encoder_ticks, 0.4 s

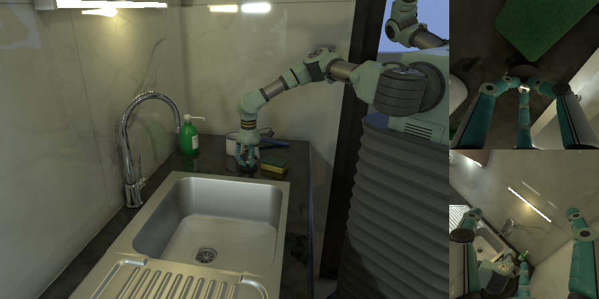R joints 104 16 -27 119 -125 88 -74, 330 59 1543, 31 95 -7, 95 -31 4, 142, tips 0 -82 147, 71 41 147, -71 41 147. L joints 94 -22 123 86 64 70 108, 536 300 875, 0 -1 -100, -99 -16 0, 15, tips 0 16 147, 14 -8 147, -13 -8 147. Torso joints 418. Camera -372 955 1434, 78 -47 -41, -52 -85 -2
3234,2232,1746,3403,622,3053,1206,142,0,-82,147,71,41,147,-71,41,147,3121,1803,3447,3026,2779,2843,3281,15,0,16,147,14,-8,147,-13,-8,147,418

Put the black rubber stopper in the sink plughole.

3235,2232,1746,3403,622,3053,1206,142,0,-82,147,71,41,147,-71,41,147,3148,1797,3441,3044,2756,2864,3273,0,0,-2,138,-8,5,133,7,4,134,418
